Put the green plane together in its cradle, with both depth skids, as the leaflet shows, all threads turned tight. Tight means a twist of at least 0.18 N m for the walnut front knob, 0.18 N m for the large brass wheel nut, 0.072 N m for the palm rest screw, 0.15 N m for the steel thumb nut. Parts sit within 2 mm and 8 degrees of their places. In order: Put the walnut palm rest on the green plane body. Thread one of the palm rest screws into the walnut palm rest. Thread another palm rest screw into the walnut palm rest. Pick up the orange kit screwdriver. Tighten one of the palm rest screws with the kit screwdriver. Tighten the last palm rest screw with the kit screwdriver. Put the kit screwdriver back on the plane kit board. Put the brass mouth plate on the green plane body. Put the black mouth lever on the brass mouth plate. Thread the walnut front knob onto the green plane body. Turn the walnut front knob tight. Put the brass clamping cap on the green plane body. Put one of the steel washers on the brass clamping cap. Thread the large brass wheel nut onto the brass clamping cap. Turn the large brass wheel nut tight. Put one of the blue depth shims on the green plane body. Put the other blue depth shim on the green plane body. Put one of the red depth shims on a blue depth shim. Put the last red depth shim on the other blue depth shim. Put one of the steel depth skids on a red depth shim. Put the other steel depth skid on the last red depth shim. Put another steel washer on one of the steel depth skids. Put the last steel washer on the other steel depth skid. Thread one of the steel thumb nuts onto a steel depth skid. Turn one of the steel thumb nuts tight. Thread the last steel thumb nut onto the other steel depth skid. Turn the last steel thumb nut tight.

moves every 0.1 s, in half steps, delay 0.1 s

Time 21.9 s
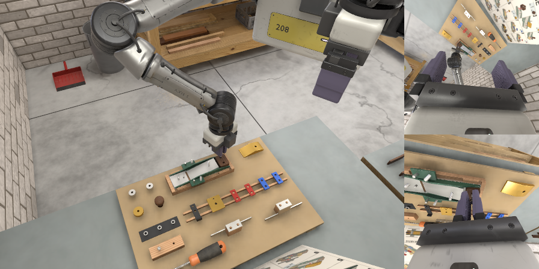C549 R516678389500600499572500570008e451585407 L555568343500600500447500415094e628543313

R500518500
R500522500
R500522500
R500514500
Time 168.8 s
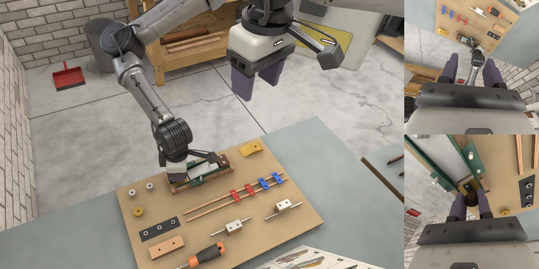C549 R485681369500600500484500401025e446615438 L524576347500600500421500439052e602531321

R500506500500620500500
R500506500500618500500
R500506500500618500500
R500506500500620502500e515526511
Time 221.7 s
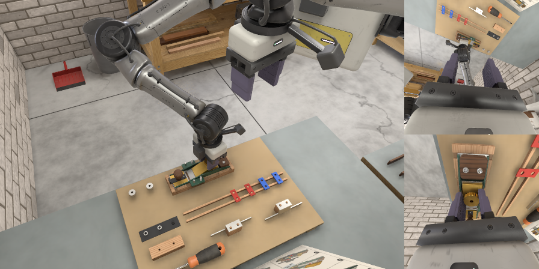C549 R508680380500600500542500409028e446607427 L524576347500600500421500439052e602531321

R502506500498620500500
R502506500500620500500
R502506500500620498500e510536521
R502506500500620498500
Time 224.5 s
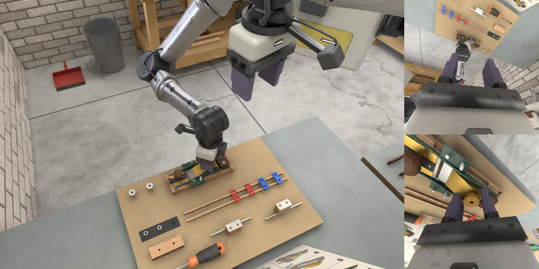C549 R508680380500600501533499594038e465643448 L525576347500600500421500439052e602531321

R500480500
R514472497500494500521
R543474489500486500500
R576486480500474500500e530510444
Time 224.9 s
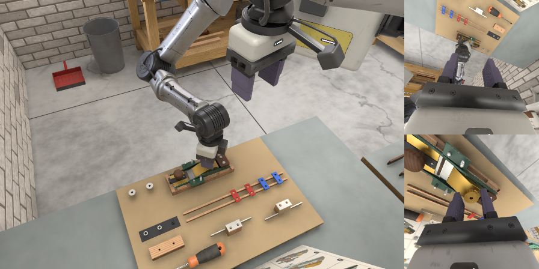C549 R510676380500600501530499595035e466643445 L524576347500600500421500439052e602531321

R602506474500460500500e545514431
R613520470498450500500e556516426
R617526471498448500500e564516427
R610530472500448500500e563512431
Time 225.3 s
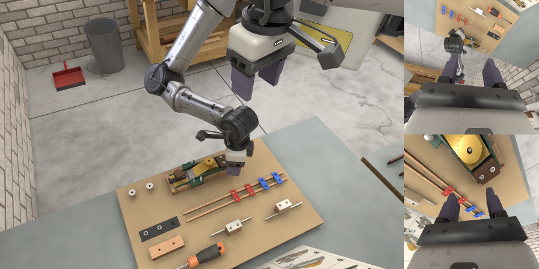C549 R533678374500600500499500600056e478646429 L525576347500600500421500439052e602531321

R598534475500448500500e559504438
R574534481500454500500
R547534489500466500500
R522528496500480500500
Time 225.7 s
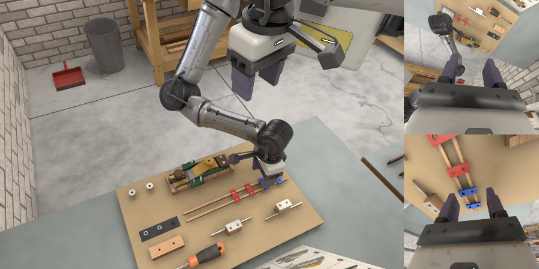C549 R552686369499600500462500592056e488647419 L525576347500600500421500439052e602531321

R508514499
hold
hold
hold
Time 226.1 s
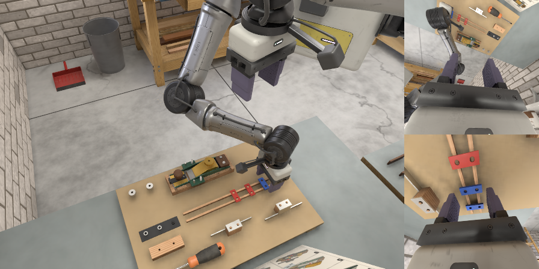C549 R554688369499600500459500591056e489647418 L525576347500600500421500439052e602531321

hold
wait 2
R498512502500500498500
R498522502500500498495
R498518502500500498500
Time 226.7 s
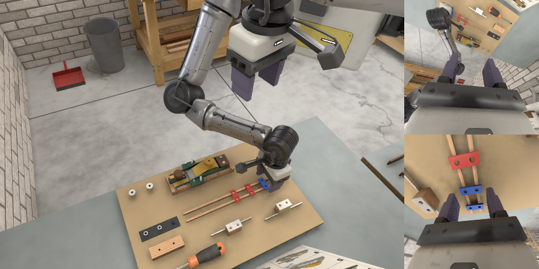C549 R553690369500600500459500591056e489648419 L524576347500600500421500439052e602531321

hold
hold
hold
R500500500500500500495
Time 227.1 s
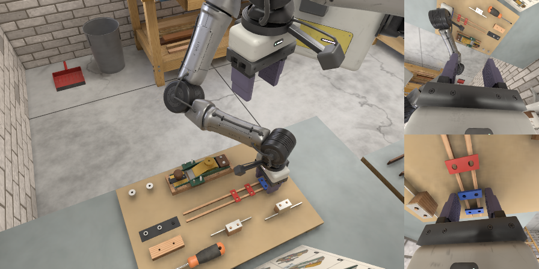C549 R553691369501600500459500591051e489648420 L525576347500600500421500439052e602531321

hold
R500500500500500500495
hold
R500500500500500500495
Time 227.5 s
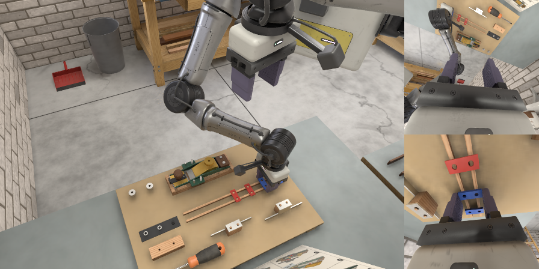C549 R553691369501600500459500591042e489648420 L525576347500600500421500439052e602531321

hold
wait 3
R500496500
R500490500
R494470502500488500500
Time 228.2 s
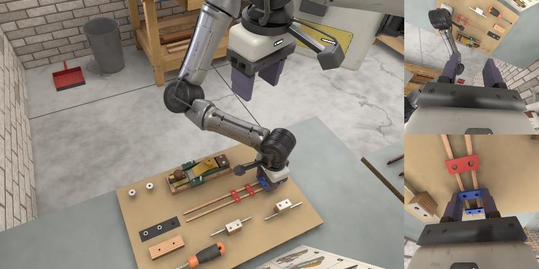C549 R553690369501600500459500591041e489648420 L525576347500600500421500439052e602531321

R480452504500474500500
R447444512500454500500
R416446522500438500500e407442505
R394460528500430500500
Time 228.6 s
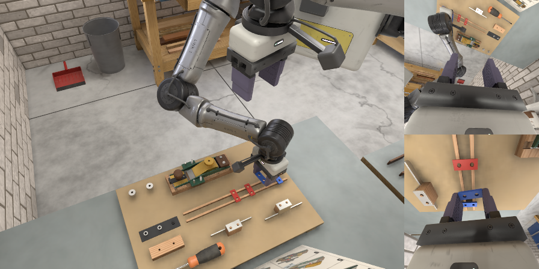C549 R543679371501600499432501573041e476640419 L525576347500600500421500439052e602531321

R385476529502428500500
R383486529502430500500
R383488529500430500500
R383490531500428502500
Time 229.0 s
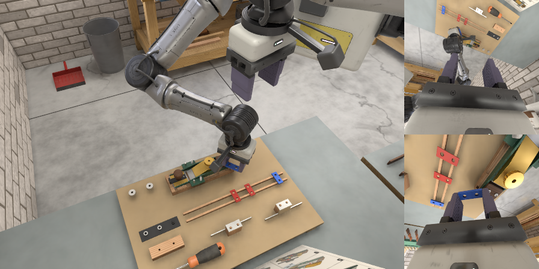C549 R518675378501600500404501528041e455625431 L525576347500600500421500439052e602531321

R385492529500428502500
R398502526500428500500e447436560
R414516522502432500500
R443528514500446500500
